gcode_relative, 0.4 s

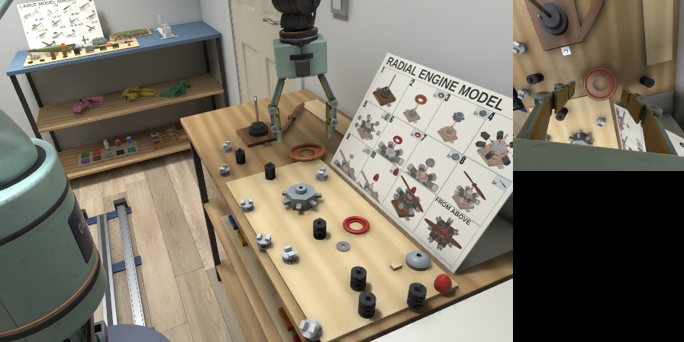R 709 84 872, 1 -5 -100, 94 -35 2, 116. Camera 292 -753 1353, 26 80 -53, 93 -36 -9

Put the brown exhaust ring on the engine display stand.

G91 G1 X5.0 Y4.7 Z-28.2 A-2.9 B-1.1 C0.5 S116.2
